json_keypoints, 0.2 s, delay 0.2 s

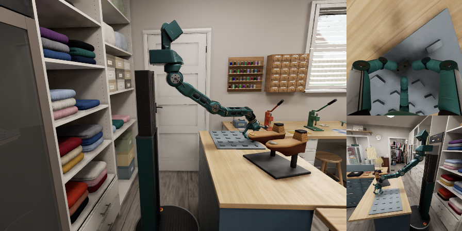R 668 141 944, 0 0 -100, -90 -43 0, 36, tips 0 -26 136, 23 13 136, -23 13 136. Base. Camera 161 -1211 1433, -7 98 -21, 100 7 -2
{"arm": {"points": [668.5, 141.1, 1063.8, 693.6, 153.0, 943.7, 643.0, 129.0, 943.8], "thumb": [0.0, -25.9, 136.3], "index": [23.2, 13.4, 136.3], "middle": [-22.7, 13.1, 136.2]}, "base": [0.0, 0.0, 0.000]}

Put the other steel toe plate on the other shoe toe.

{"arm": {"points": [669.1, 141.0, 1055.3, 694.3, 152.9, 935.2, 643.3, 129.0, 935.3], "thumb": [0.0, -26.8, 136.4], "index": [23.1, 13.2, 136.3], "middle": [-22.8, 12.7, 136.3]}}
